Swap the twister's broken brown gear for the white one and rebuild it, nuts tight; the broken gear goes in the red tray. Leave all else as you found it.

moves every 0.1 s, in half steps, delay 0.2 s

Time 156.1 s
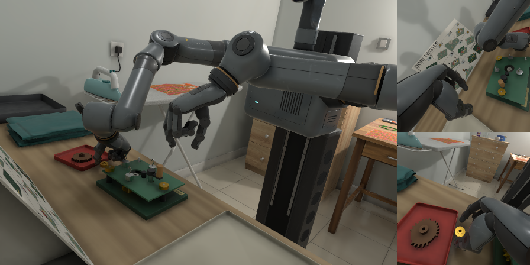C519 R440601456462590520562509578021t517521623i526572625m506544575r487541567e473515495 L499555394500600500597500523017t516477623i526430625m506457575r487460567e608511365

R502510501
R502510501
R500510500
R500500500
hold
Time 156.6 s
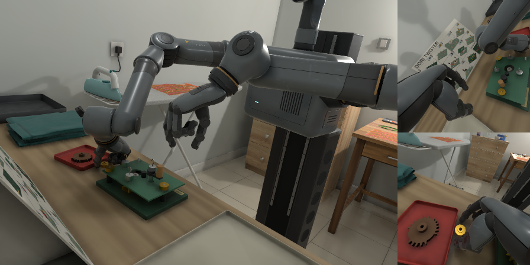C519 R440604456462590521562509578020t517521623i526572625m506544575r487541567e473516495 L499555394500600500597500523017t516477623i526430625m506457575r487460567e608511365

hold
hold
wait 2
R499500502499500502500t500502500i500498500
Rt500505500i500494500
R499500502t500505500
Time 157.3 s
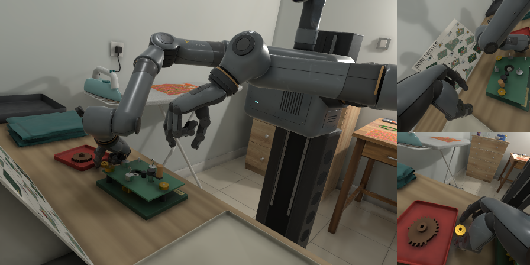C519 R440604456462590520562509578021t517521623i526572625m506544575r487541567e473517495 L499555394500600500597500523017t516477623i526430625m506457575r487460567e608511365

Rt500505500i500494500
Rt500504500i500494500
Rt500504500i500494500
Rt500501500i500497499
Rt501505499i500494498m500500499r500500499
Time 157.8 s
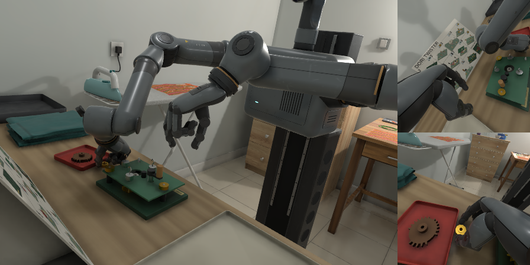C519 R440604456461590520562510578011t517526624i525565625m506544575r487541567e473516495 L499555394500600500597500523017t516477623i526430625m506457575r487460567e608511365

Rt501510497i499490496m500500497r500500497
R500498500t501512497i499489496
R502492501t501513497i499488496m500500497r500500497
R503484499m500500497r500500497
R503478499t501508498i500493498m500500497r500500497
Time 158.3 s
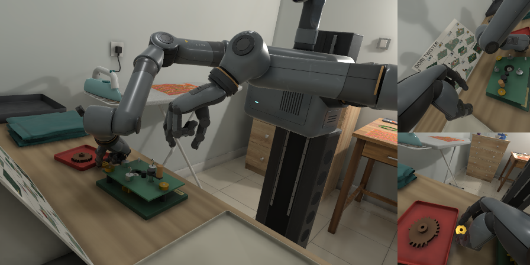C519 R440603456461590520562510578007t517528623i525561624m506544572r487541564e473516495 L499555394500600500597500523017t516477623i526430625m506457575r487460567e608511365

R501474498i500498500m500500497r500500497
R501482498t500501500i500498500m500500497r500500497
R500492500t499494502i500507503m500500506r500500506
Rt499497503i500503503
Rt499499502r500500506
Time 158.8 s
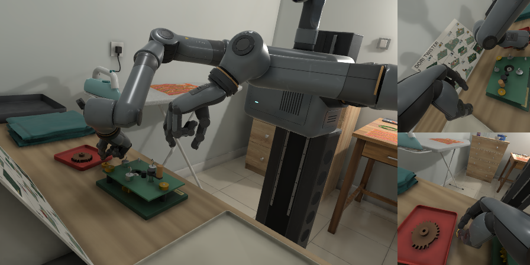C519 R441598456461590520562510578000t518538621i524552622m506544567r487541560e472513497 L499555394500600500597500523017t516477623i526430625m506457575r487460567e608511365

Rt500503501i500497501
Rt500501500
R500500500497500496500t500493500i501508500
R500500500496502491500t500487500i501515500
R499500502492502485500t500486500i501516500
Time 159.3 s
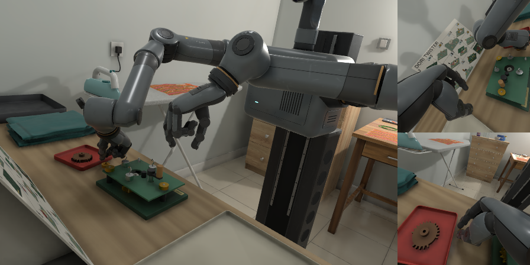C519 R440598456461590520562510578000t517536624i524555625m506544575r487540567e472513497 L499555394500600500597500523017t516477623i526430625m506457575r487460567e608511365

R497502501491504479500
R497502501488504476500
R497502501485504476500
R497502501486504479500
R499500502489502483500
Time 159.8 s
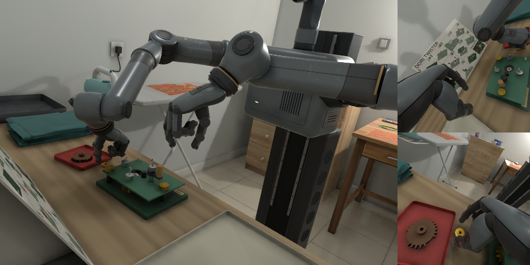C519 R441599455476596514565505575019t517522624i526571625m506544575r487540567e472515499 L499555394500600500597500523017t516477623i526430625m506457575r487460567e608511365

R499500502493502487500
R500500500497502494500
R500500500499500497500
R500500500
hold
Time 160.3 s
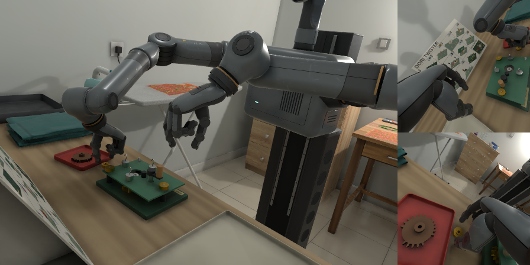C519 R441599456491599505568502573020t517521624i526571625m506544575r487540567e471517501 L499555394500600500597500523017t516477623i526430625m506457575r487460567e608511365

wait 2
R500502500
R500506500
R502510501
R502510501
R500510500
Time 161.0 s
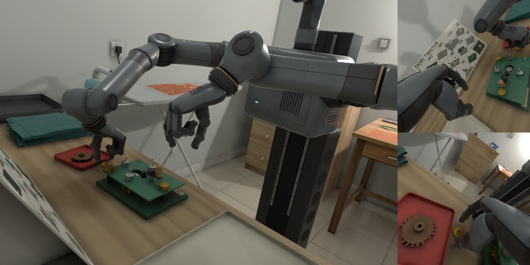C519 R441600455491599505568502573020t517521624i526571625m506544575r487540567e471517501 L499555394500600500597500523017t516477623i526430625m506457575r487460567e608511365

R500510500
R500510500
R500508500
R500508500
R500508500e501502494
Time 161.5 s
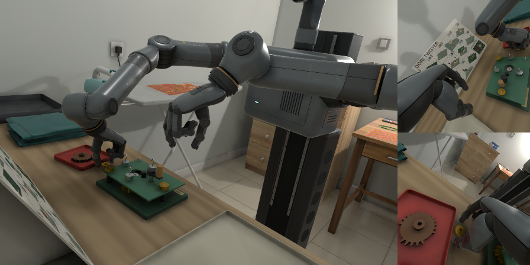C519 R441603456491599506568502573020t517521624i526571625m506544575r487540567e471519500 L499555394500600500597500523017t516477623i526430625m506457575r487460567e608511365

R500500500
hold
hold
hold
hold
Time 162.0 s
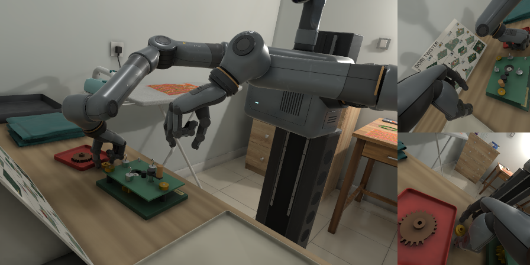C519 R441603455491599506568502573020t517521624i526571625m506544575r487540567e471519500 L499555394500600500597500523017t516477623i526430625m506457575r487460567e608512365

Ri500500499
Rt500502500i500497499
R500500500502500496500t500506500i499495500
R501500498505500496500i500497500
R501502498504500497500t500505500i500496500
R500502500503500499500t500504500i500495500
Rt500504500
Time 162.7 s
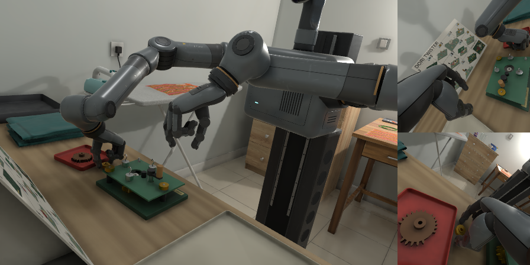C519 R441604455493599507568500573014t517525624i525568625m506544575r487540567e472520498 L499555394500600500597500523017t516477623i526430625m506457575r487460567e608512365

Rt500505500i500501500
R500504500t501504499i500498499
Rt501508498i499493498m500500498r500500498
Rt501510497i499489497m500500497r500500497
Rm500500497
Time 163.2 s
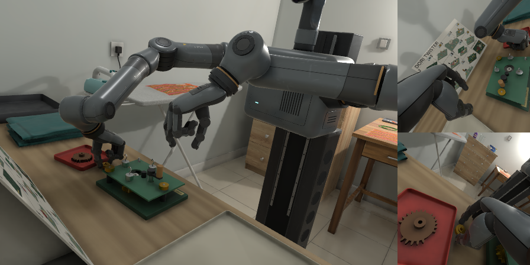C519 R441603455493599508568499573010t517528624i525566625m506544575r487540567e472520498 L499555394500600500597500523017t516477623i526430625m506457575r487460567e608512365

Rt501511497i499490497m500500497r500500497
Rm500500497r500500497
Rm500500497
Rt503510498m500500497r500500497
hold
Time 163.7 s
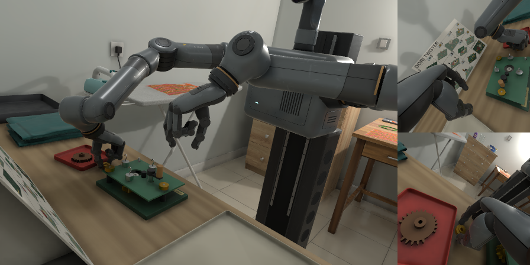C519 R441604455493599508568499573008t515529623i525564625m506544570r487541562e472520498 L499555394500600500597500523017t516477623i526430625m506457575r487460567e608512365

R502500501m500500497r500501497
R502498501
R500492500t503508498i499492498m500500497r500501498
R500484500t503505499i500495499m500501498r500501499
R500476500t502503499m500501500r500501500
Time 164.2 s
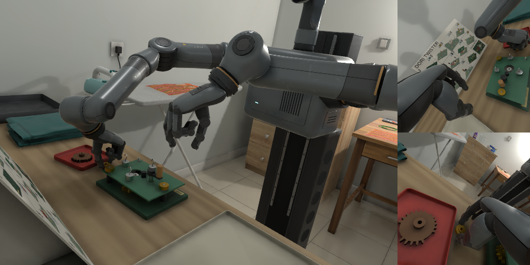C519 R441603455493599508568499573008t516529623i525564625m506544566r487541558e472520498 L499555394500600500597500523017t516477623i526430625m506457575r487460567e608512365

R500472500t500502500m500500502r500500501
R499480502t499502500i500499500
R500492500t500503499i500498499
Rt499500501i500501501m500499509r500498509
Rt500501501i500500501
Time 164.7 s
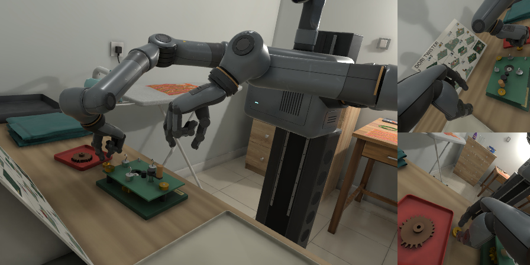C519 R441598456493599508568499573001t517534623i525559624m506544566r487542558e471517499 L499555394500600500597500523017t516477623i526430625m506457575r487460567e608512365

Rm500500507
Rt500503501i500497501
Rt500504500i500497500
Rt500505500i500496500
Rt500503500i500498500
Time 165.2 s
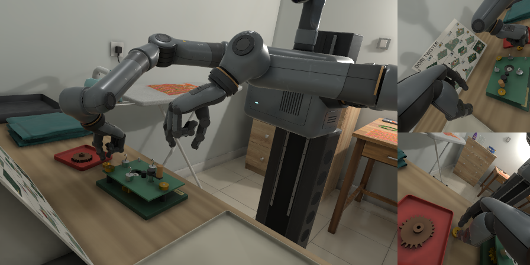C519 R441598455493599508568499573000t517535624i524558625m506544575r487540567e471517499 L499555394500600500597500523017t516477623i526430625m506457575r487460567e608512365

Rt499493502i501509503
Rt499474503i503528504
Rt500461501i504539501
Rt502463498i504538496
Rt501471495
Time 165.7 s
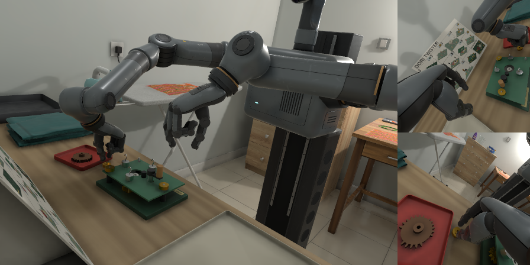C519 R441598455493599508568499573018t516524626i526574629m506544575r487540567e471517499 L499555394500600500597500523017t516477623i526430625m506457575r487460567e608512365

Rt500483496i501512497
hold
hold
hold
R502502501498500499500t500504501i499492501
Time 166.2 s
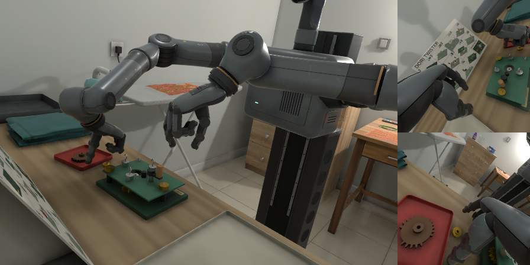C519 R441598455493599508568499573069t517488622i529605624m506544575r487540567e471517499 L499555394500600500597500523017t516477623i526430625m506457575r487460567e608512365

R504504502495500497500t500509501i499486501
R503506504493500496500t500510501i499486499
R501504503495500497500t500512500i499488493
R502506501495500497500t500512495i499488486
R504506502495500497500t500514487i499489486
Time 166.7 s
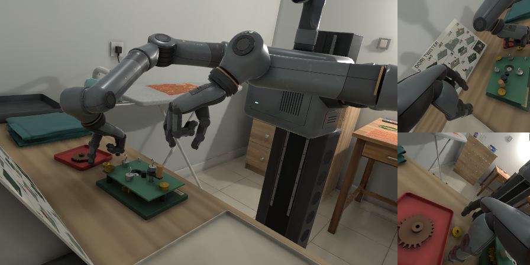C519 R441599456495600505568500573053t517497623i527590624m506544575r487540567e471517501 L499555394500600500597500523017t516477623i526430625m506457575r487460567e608512365

Rt500512485i499490491
Rt500510489i500497497
Rt500508495i500496499
Rt500503499i500497500
Ri500499500
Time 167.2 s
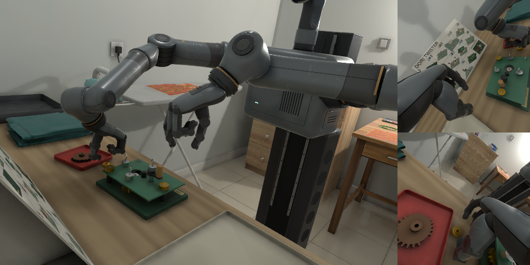C519 R442600456496600502568501573026t517516608i527575609m506544575r487540567e470517503 L499555394500600500597500523017t516477623i526430625m506457575r487460567e608512365

Rt500502499i500498499m500500499r500500499
Rt500501500i500499500m500501500r500501500
Rm500501500r500500499
Rt500502500i500496500m500500499r500500499
Rt500501500i500500501m500499500r500499500
Ri500501500r500500501
Rm500500501r500500501
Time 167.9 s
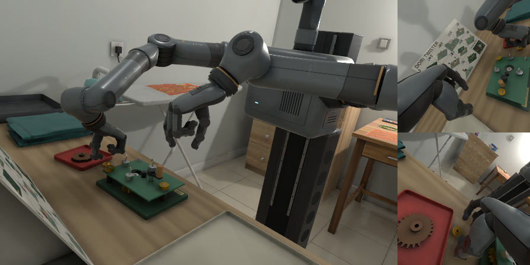C519 R442600456496600502568501573019t517521608i526570609m506544574r487540566e470517503 L499555394500600500597500523017t516477623i526430625m506457575r487460567e608512365

hold
hold
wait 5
R497508501499492497500
R496516503499484497500
R499520502500482500500
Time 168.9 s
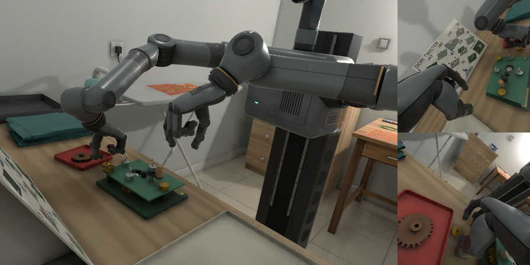C519 R442600456497600502567501574020t517521608i526572609m506544575r487540567e470517503 L499555394500600500597500523017t516477623i526430625m506457575r487460567e608512365

R500518500500484500500
R500514500500490500500
R500510500
R500506500
hold
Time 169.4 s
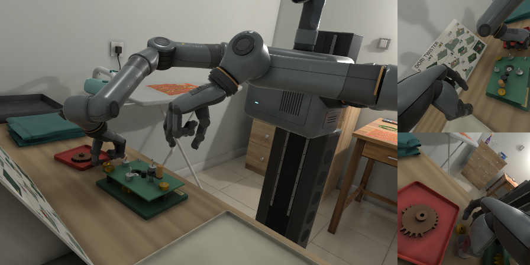C519 R441604456498600501557500582020t517521608i526572609m506544575r487540567e471520502 L499555394500600500597500523017t516477623i526430625m506457575r487460567e608512365

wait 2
R502502501
R500506500
R500510500
R500510500
R500510500499500502500
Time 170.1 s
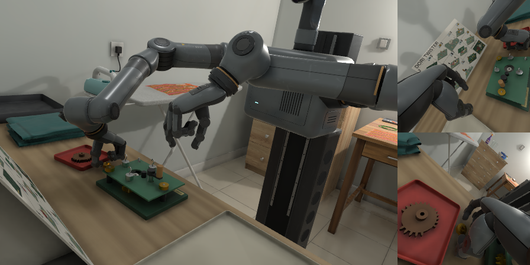C519 R441606456497600501557500582020t517521608i526572609m506544575r487540567e471521501 L499555394500600500597500523017t516477623i526430625m506457575r487460567e608512365

R500510500
R502510501
R500500500
Ri500500501
R500500500
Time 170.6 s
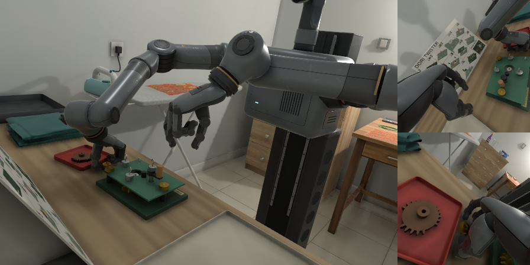C519 R441608456496600501557501582020t517521607i526571608m506544575r487540567e471522501 L499555394500600500597500523017t516477623i526430625m506457575r487460567e608512365

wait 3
Rt500501500i500499500
Rt500505500i500495500
hold
R503500499t500504500i500495500
Ri500495500
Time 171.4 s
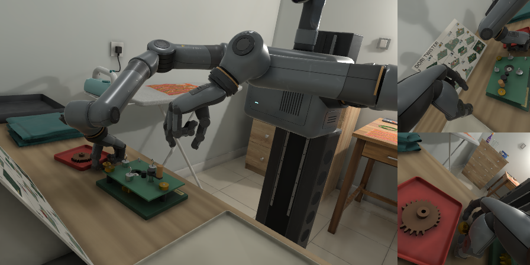C519 R441608456497600501557501582016t517523608i526569609m506544575r487540567e471522501 L499555394500600500597500523017t516477623i526430625m506457575r487460567e608512365

R500500500i500495500
R498502499i500501500
Rt500500499i500499499m500500499r500500499
R500502500t500502499i500498499m500500497r500500497
Ri500497499
